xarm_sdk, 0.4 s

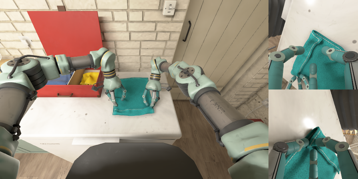R 497 -96 26, -65 16 -74, -30 84 45, 20, tips 0 -20 146, 16 6 145, -15 9 145. L 483 97 83, -31 -14 -94, 43 86 -27, 44, tips 0 30 147, 26 -15 147, -26 -15 147. Base. Head 0 48. Camera 107 1 601, 66 0 -75, 0 -100 0
right.set_servo_cartesian([496.6, -95.9, 26.3, 149.0, -30.1, -143.3])
right.set_gripper_position(118)
right.move_thumb(0.0, -19.7, 145.8)
right.move_index(15.5, 5.6, 145.1)
right.move_middle(-14.7, 9.3, 145.5)
left.set_servo_cartesian([483.4, 96.5, 83.2, -164.0, -11.8, 150.3])
left.set_gripper_position(262)
left.move_thumb(0.0, 29.7, 146.7)
left.move_index(26.3, -15.2, 146.8)
left.move_middle(-25.5, -14.9, 147.0)
base.move(0.0, 0.0, 0.0)
head.move(0.0, 48.0)

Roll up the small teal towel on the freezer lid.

right.set_servo_cartesian([503.4, -95.8, 31.5, 151.4, -27.3, -144.9])
right.set_gripper_position(201)
right.move_thumb(0.0, -24.6, 147.0)
right.move_index(21.4, 12.6, 147.0)
right.move_middle(-22.1, 12.8, 146.9)
left.set_servo_cartesian([483.4, 96.4, 83.2, -164.0, -11.8, 150.2])
left.set_gripper_position(263)
left.move_thumb(0.0, 29.8, 146.7)
left.move_index(26.4, -15.2, 146.7)
left.move_middle(-26.0, -14.7, 146.9)
base.move(0.0, -0.1, 0.0)
